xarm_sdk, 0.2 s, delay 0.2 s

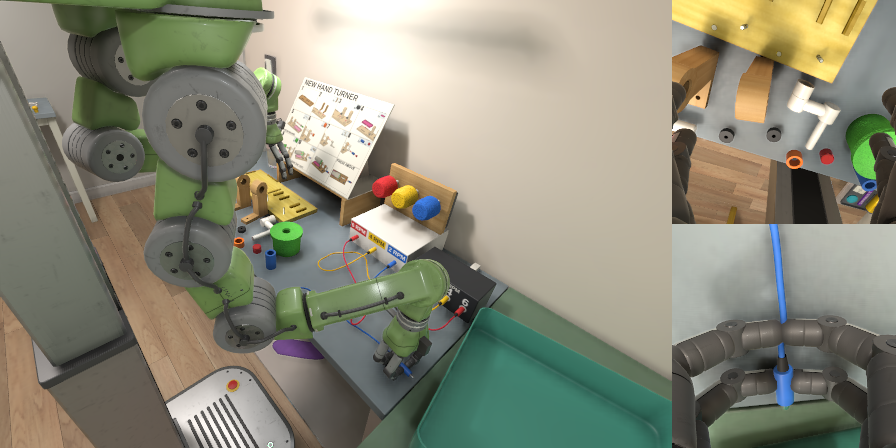R 344 -366 -1, 0 0 -100, 99 -12 0, 0, tips 18 -6 129, 18 5 129, -18 10 128, -18 -11 128. L 448 303 187, 0 0 -100, 34 -94 0, 126, tips 18 74 147, 18 -74 147, -18 -74 147, -18 74 147. Base. Camera -60 -540 635, 59 58 -56, 74 -67 7
right.set_servo_cartesian([343.6, -365.5, -0.6, -179.9, 0.0, 83.0])
right.set_gripper_position(0)
right.move_thumb(18.2, -6.4, 128.5)
right.move_index(18.4, 5.1, 128.7)
right.move_middle(-18.4, 10.3, 127.8)
right.move_ring(-18.4, -11.3, 128.3)
left.set_servo_cartesian([447.6, 302.6, 187.4, 180.0, 0.1, 19.9])
left.set_gripper_position(850)
left.move_thumb(18.4, 74.0, 146.6)
left.move_index(18.4, -74.1, 146.5)
left.move_middle(-18.4, -74.1, 146.5)
left.move_ring(-18.4, 74.1, 146.5)
base.move(0.0, 0.0, 0.0)

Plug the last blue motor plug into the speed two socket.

right.set_servo_cartesian([343.3, -365.3, 24.1, -179.9, 0.0, 83.0])
right.move_thumb(18.4, 11.6, 113.7)
right.move_index(18.4, -22.5, 104.7)
right.move_middle(-18.4, -16.7, 107.4)
right.move_ring(-18.4, 16.7, 107.6)
left.set_servo_cartesian([447.5, 302.7, 187.4, 179.9, 0.1, 19.9])
base.move(-0.1, 0.0, 0.0)
